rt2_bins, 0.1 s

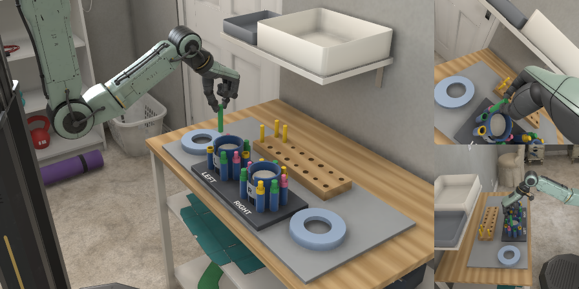R 472 173 228, 1 0 -100, 87 49 1, 1, tips 20 43 148, 21 72 150, 8 54 76, -14 51 68. Base. Camera 259 -1115 857, 13 85 -51, 98 -17 -4

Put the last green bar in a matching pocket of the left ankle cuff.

0 127 128 128 127 128 128 255 128 128 128 128 128 128 128 128 128 128 128 128 128 128 128
